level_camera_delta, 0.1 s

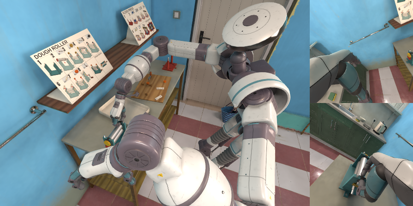R -224 847 749, 0 100 -1, -44 -1 -90, 6, tips 24 38 133, 27 73 136, 9 55 79. L -137 501 222, 0 100 0, 100 0 -1, 119, tips 21 14 152, 30 -130 154, 6 -130 154. Base. Camera 1796, 0 67 75, 100 0 0

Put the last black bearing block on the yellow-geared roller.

R500500501500500500494t501505498i501494497m500500500 L500500500500500500500 B500500500
